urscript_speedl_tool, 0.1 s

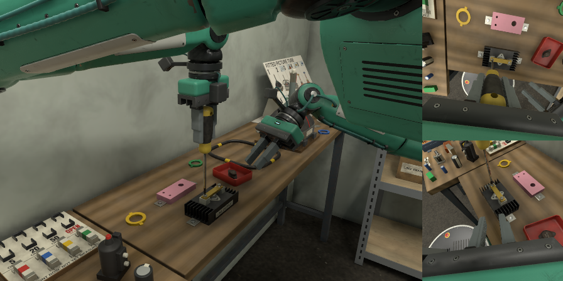R 104 312 677, -65 64 -41, -53 1 85, 24. L -15 219 613, -1 100 -1, 60 1 80, 31. Camera 414, 0 35 94, 100 0 0

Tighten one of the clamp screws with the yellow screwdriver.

speedl(in_tool([0.000, 0.000, 0.000, 0.00, 0.00, 0.00]), a=5) # right
rq_move(200) # right
speedl(in_tool([0.000, -0.001, 0.024, 0.00, 0.01, -1.43]), a=5) # left
rq_move(255) # left
